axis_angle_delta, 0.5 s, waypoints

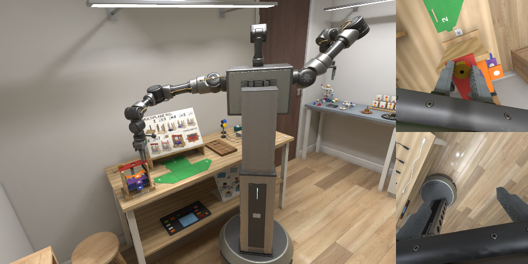R 426 -469 533, 0 0 -100, 0 -100 0, 110. L -212 682 212, 0 -1 -100, -99 -17 0, 27. Base. Camera -1318 68 840, 90 21 -37, 20 -98 -8

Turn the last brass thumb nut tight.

right position: 0.0 0.0 0.0; rotation: -0.82 0.55 0.11 0.1
left position: 0.1 0.0 0.0; rotation: 0.00 0.01 1.00 63.5; gripper: 4.2
base: 0.0 0.0 0.0
